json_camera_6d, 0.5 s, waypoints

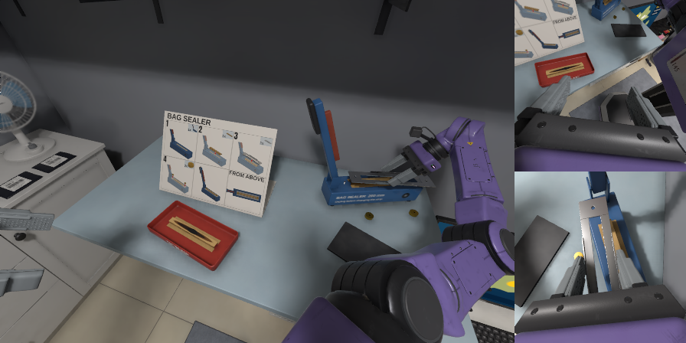R 431 12 709, -61 55 56, 5 -69 73, 52. L -315 108 310, 69 22 69, 50 54 -68, 94. Base. Camera 1451, 0 -76 -65
{"right": {"position": [0.431, 0.012, 0.709], "rotation": [-0.788, -0.475, -0.393, 0.051, -0.686, 0.726], "gripper": 0.052}, "left": {"position": [-0.315, 0.108, 0.310], "rotation": [0.523, -0.811, -0.262, 0.499, 0.540, -0.677], "gripper": 0.094}, "base": [0.000, 0.000, 0.000]}

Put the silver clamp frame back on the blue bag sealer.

{"right": {"position": [0.417, 0.010, 0.757], "rotation": [-0.802, -0.416, -0.428, -0.070, -0.648, 0.759], "gripper": 0.041}, "left": {"position": [-0.316, 0.109, 0.310], "rotation": [0.522, -0.811, -0.262, 0.498, 0.540, -0.678], "gripper": 0.094}, "base": [0.000, 0.000, 0.000]}
